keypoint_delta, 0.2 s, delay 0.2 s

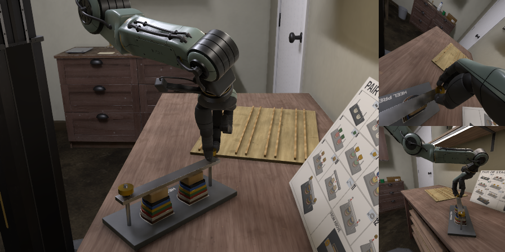R 39 341 763, 0 100 0, 17 0 99, 21, tips 20 36 149, 31 75 150, 8 76 150, -14 52 67. Base. Camera 452, -1 35 94, 100 2 0

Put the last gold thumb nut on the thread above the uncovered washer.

R500503500502500514499500485t501512497i499494498m499493498r500500500 B500500500
